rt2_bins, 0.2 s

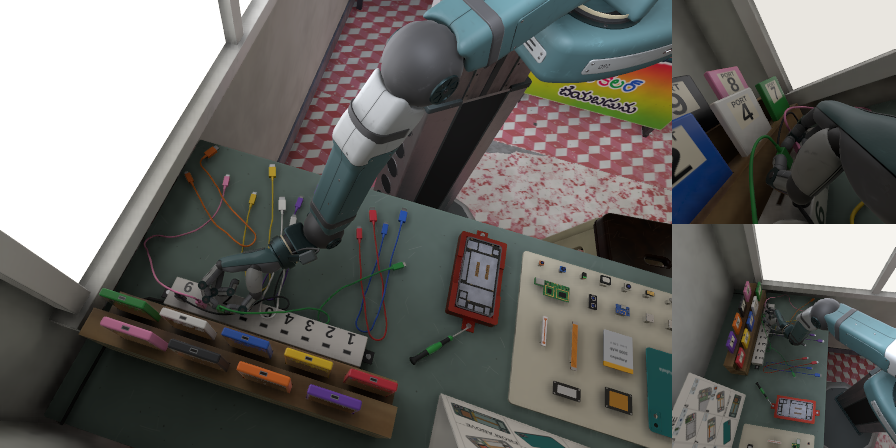R 214 -662 857, 69 -64 -33, -64 -76 15, 4, tips 19 34 106, 18 60 108, 6 45 62. Base. Camera 447 -595 1599, -39 22 -89, 36 93 7

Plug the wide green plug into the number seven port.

0 128 128 126 128 128 128 255 128 128 128 128 128 128 128 128 128 128 128 128
